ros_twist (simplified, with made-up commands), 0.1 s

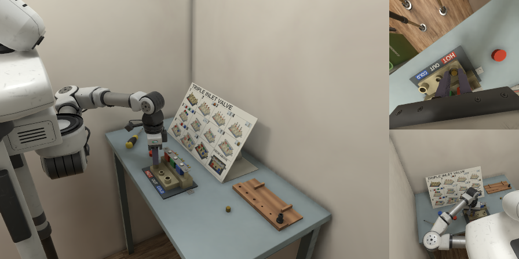R 535 62 62, 0 0 -100, 34 94 0, 19. Base. Camera 208 -750 646, 46 75 -47, 86 -51 1

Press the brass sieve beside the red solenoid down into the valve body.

twist: {linear: {x: -0.006, y: 0.012, z: 0.016}, angular: {x: 0.03, y: 0.08, z: 0.00}}
gripper: {position: 0.019}
cmd_vel: {linear: {x: 0.000, y: 0.000}, angular: {z: 0.00}}
